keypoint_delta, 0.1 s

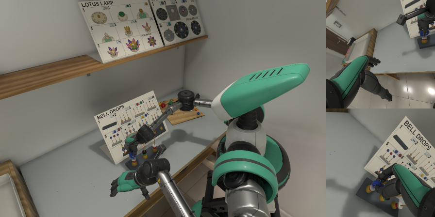R -162 774 715, -1 100 0, -72 -1 69, 7, tips 16 35 124, 23 57 126, 7 57 125, -10 43 56, -22 42 51. L -112 653 411, 1 100 -1, 95 -1 -31, 96, tips 15 12 123, 21 -106 124, 4 -106 125, -13 -107 122, -28 -104 102. Base. Camera 883, 0 56 83, 100 0 0

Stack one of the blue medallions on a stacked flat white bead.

R500510500494501505505501495t501511497i499494498m499494497r500500500l501500500 L500500500
